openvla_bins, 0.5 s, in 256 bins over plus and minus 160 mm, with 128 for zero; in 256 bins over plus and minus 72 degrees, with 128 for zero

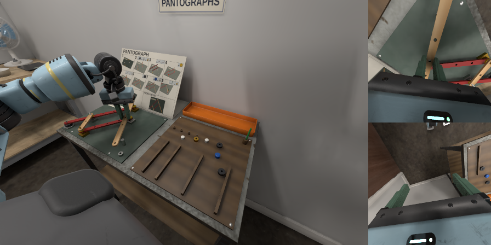R 302 142 121, 0 78 63, -83 -36 44, 110. L -252 -27 576, 0 78 62, -99 6 -8, 17. Base. Head 34 39. Camera 414, 0 -78 -63

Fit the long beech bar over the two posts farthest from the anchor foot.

128 128 128 128 128 128 255 127 128 130 129 129 127 1 128 128 128 128 128
